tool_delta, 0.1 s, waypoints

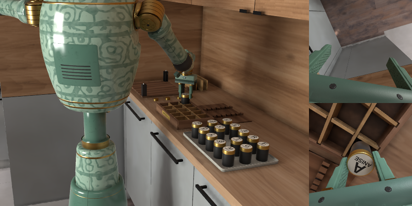R 176 591 2018, 0 100 -1, -89 1 45, 47. L -530 311 2082, 0 100 0, -98 0 20, 110. Base. Camera 674, 0 30 95, 100 -1 0

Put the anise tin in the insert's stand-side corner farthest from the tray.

R500500517500499500494 L501500500 B500500500
